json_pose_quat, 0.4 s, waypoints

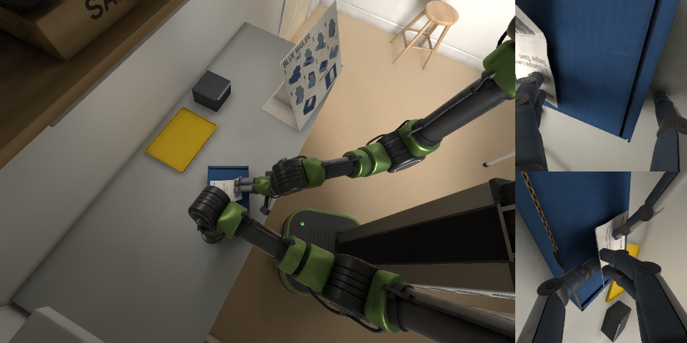R 525 -66 893, 75 -1 -66, 65 13 74, 0, tips 0 -8 145, 12 6 147, -12 7 146. L 581 32 849, 9 -38 -92, -19 90 -39, 126, tips 0 75 145, 12 -76 146, -12 -76 146. Base. Camera 492 170 1617, -2 -39 -92, -98 -17 9
{"right": {"position": [0.525, -0.066, 0.893], "rotation": [0.314, 0.601, 0.685, 0.267], "gripper": 0.000, "thumb": [0.000, -0.008, 0.145], "index": [0.012, 0.006, 0.147], "middle": [-0.012, 0.007, 0.146]}, "left": {"position": [0.581, 0.032, 0.849], "rotation": [0.025, -0.103, 0.975, -0.196], "gripper": 0.126, "thumb": [0.000, 0.075, 0.145], "index": [0.012, -0.076, 0.146], "middle": [-0.012, -0.076, 0.146]}, "base": [0.000, 0.000, 0.000]}

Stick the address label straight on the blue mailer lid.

{"right": {"position": [0.531, -0.066, 0.898], "gripper": 0.019, "thumb": [0.000, -0.023, 0.145], "index": [0.012, 0.021, 0.147], "middle": [-0.012, 0.020, 0.146]}, "left": {"position": [0.579, 0.034, 0.840], "rotation": [0.018, -0.106, 0.979, -0.173], "gripper": 0.119, "index": [0.012, -0.061, 0.151], "middle": [-0.012, -0.058, 0.151]}}
